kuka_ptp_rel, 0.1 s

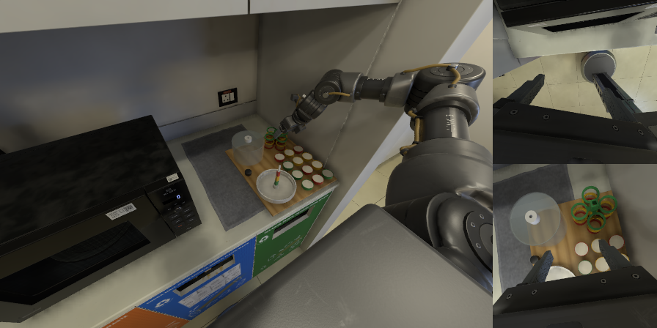R joints 111 70 -122 98 -50 -9 -63, 579 -530 1114, 51 -1 -86, -3 -100 0, 88. L joints 154 50 -123 136 -76 41 149, 350 329 1313, 0 0 -100, -34 -94 0, 110. Torso joints 885. Base. Head -32 46. Camera 119 -43 1582, 59 -37 -72, -53 -85 0

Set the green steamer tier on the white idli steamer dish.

R: PTP_REL {A1 -2.72, A2 -1.79, A3 0.07, A4 -5.20, A5 3.25, A6 2.12, A7 -2.01}
R: GRIP(54.8)
L: PTP_REL {A1 -0.05, A2 -0.07, A3 0.01, A4 -0.04, A5 0.03, A6 -0.01, A7 0.03}
